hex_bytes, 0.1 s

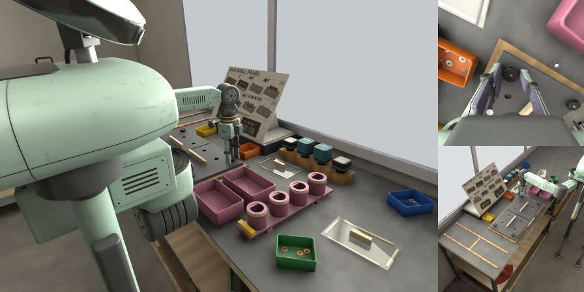R 13 463 900, 0 100 0, -46 0 -89, 37. Base. Camera 514, -3 42 91, 100 7 0

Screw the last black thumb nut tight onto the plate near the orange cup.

800800800800800800CD1800800800
